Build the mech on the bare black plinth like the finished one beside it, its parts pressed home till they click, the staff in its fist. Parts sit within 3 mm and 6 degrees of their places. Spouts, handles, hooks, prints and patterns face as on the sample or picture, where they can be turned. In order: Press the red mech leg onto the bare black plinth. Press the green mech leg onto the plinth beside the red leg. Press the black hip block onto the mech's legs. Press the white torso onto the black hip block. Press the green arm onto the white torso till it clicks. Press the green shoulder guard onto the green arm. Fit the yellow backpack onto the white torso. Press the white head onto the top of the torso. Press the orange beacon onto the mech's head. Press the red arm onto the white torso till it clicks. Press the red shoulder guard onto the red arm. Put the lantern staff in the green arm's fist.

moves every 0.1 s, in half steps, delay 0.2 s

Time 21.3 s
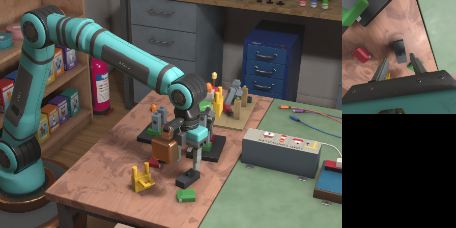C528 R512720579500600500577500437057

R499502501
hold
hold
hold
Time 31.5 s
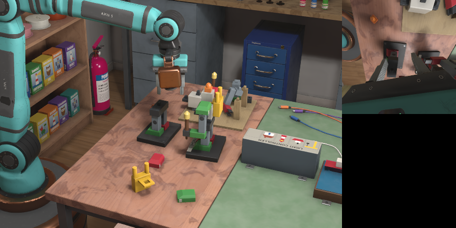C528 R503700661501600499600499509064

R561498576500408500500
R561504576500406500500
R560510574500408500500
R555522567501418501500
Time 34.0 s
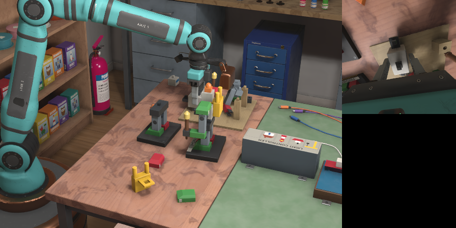C528 R525722687500600500539500592040

R499496499500500500490
R499498499500500500490
R497498500
hold
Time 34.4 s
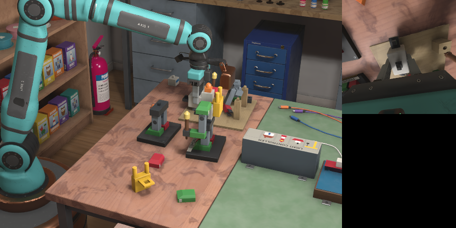C528 R525722687500600500539500592039

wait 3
R499486501
R497474500
R497450497500494500500
R491430492501484499500
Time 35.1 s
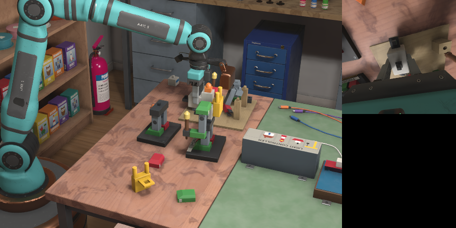C528 R525720687500600500539500592039

R479414479501462499500
R466410462500438500500
R451418446500420500500
R443432434500414500500
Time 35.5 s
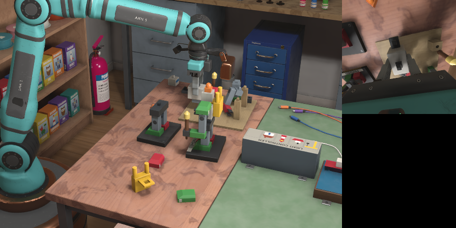C528 R523708685500600500524499597039

R436444427499412499500
R433454422497412500500
R431462421497410500500
R430468419499412501500
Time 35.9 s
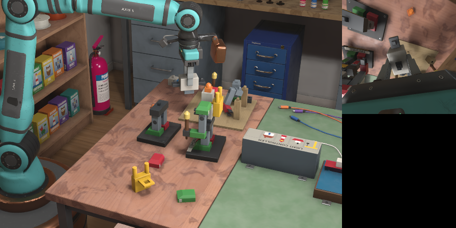C528 R512697673501600500469500595039

R430472419499412501500
R430474422499416501500
R437480429499432501500
R447488440500454500500
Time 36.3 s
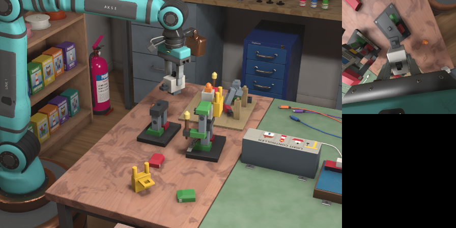C528 R500691658501600500423501564039

R463500460500476500500
R479510479
R491512492499498501500
R496510499
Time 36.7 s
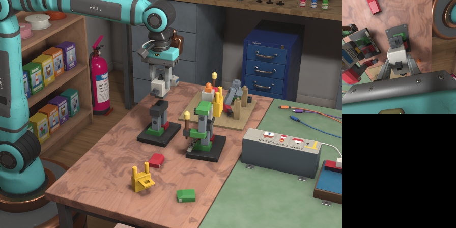C528 R491690647501600500408500540039

hold
R497502503
hold
hold
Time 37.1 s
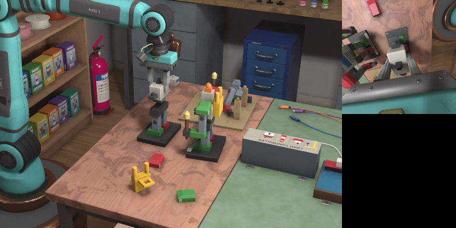C528 R491692647500600500408500540039

hold
R499500501
R499504501
R499510501
R499514501
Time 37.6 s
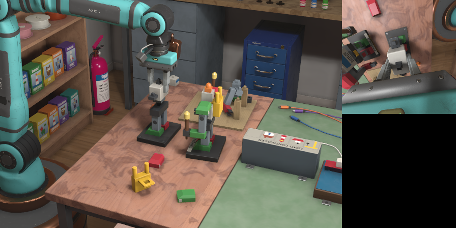C528 R491692647500600500408500540039

R499516501
R499516501
R499514501
R499514501
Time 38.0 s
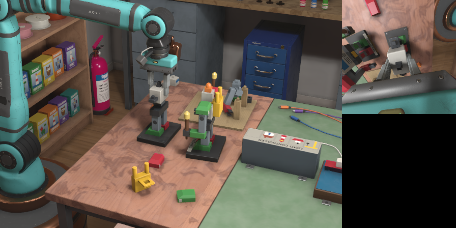C528 R491695647500600500408500540039

R499514501
R499516501
R499516501
hold
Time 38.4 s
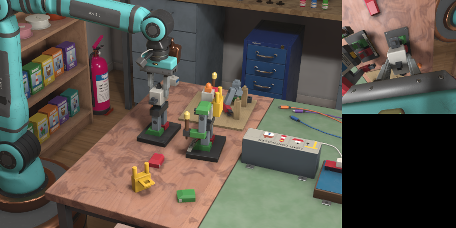C528 R490696647500600500408500540039

hold
R499506501
R499498501
hold
R499498501500500500515
hold
